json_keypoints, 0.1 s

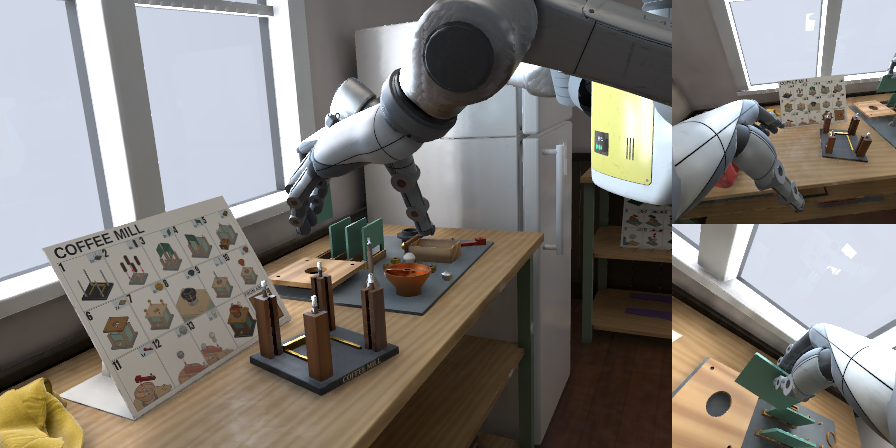R 665 -423 244, 5 -3 -100, 83 -56 6, 0, tips 17 42 134, 25 59 136, 7 58 135, -11 47 60. L 582 418 342, -9 -51 -86, -94 33 -10, 104, tips 9 10 133, 25 -112 135, 6 -113 135, -11 -113 131. Base. Camera 612 1021 473, 1 -97 -23, -100 1 -8
{"right": {"points": [659.4, -419.1, 364.2, 657.0, -417.5, 243.8, 673.8, -428.9, 245.0], "thumb": [17.2, 42.1, 133.5], "index": [24.8, 58.8, 135.5], "middle": [6.6, 58.3, 134.8], "ring": [-10.8, 46.7, 60.2]}, "left": {"points": [593.1, 478.4, 444.9, 524.3, 438.3, 335.9, 640.3, 397.0, 348.0], "thumb": [8.8, 9.9, 133.1], "index": [24.9, -112.5, 134.8], "middle": [6.5, -112.6, 135.3], "ring": [-11.3, -113.1, 131.3]}, "base": [0.0, 0.0, 0.000]}

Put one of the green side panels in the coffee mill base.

{"right": {"points": [666.5, -361.8, 368.4, 663.1, -359.9, 248.0, 679.3, -371.7, 249.0], "thumb": [19.2, 67.0, 122.4], "index": [22.7, 45.0, 129.3], "middle": [5.8, 47.5, 128.1], "ring": [-10.8, 47.0, 60.2]}, "left": {"points": [593.2, 478.9, 444.9, 524.4, 438.6, 335.9, 640.3, 397.4, 348.1]}}
